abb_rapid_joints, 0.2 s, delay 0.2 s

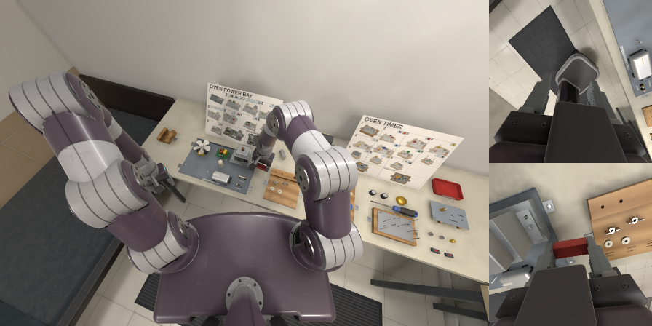R joints -14 45 40 75 -3 20 44, 458 -98 94, 0 -1 -100, -44 -90 1, 53. L joints 31 26 22 124 2 7 -5, 311 330 207, 0 1 -100, 47 -88 -1, 62. Torso joints 906. Base. Camera 21 -11 908, 49 0 -87, -1 -100 -1
T_ROB_R: MoveAbsJ [-14.4,45.2,39.7,74.8,-3.0,20.0,43.5], vmax, fine, tool0;
T_ROB_R: g_MoveTo 53.2;
T_ROB_L: MoveAbsJ [31.4,26.2,21.8,124.4,1.6,7.1,-5.0], vmax, fine, tool0;
T_ROB_L: g_MoveTo 62.3;
Set_torso [906.3];
Set_base [0.0,0.0,0.0];

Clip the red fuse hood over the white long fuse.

T_ROB_R: MoveAbsJ [-26.4,50.6,38.1,70.3,-0.9,20.7,47.7], vmax, fine, tool0;
T_ROB_R: g_MoveTo 43.2;
T_ROB_L: MoveAbsJ [31.3,26.2,21.9,124.4,1.7,7.1,-4.9], vmax, fine, tool0;
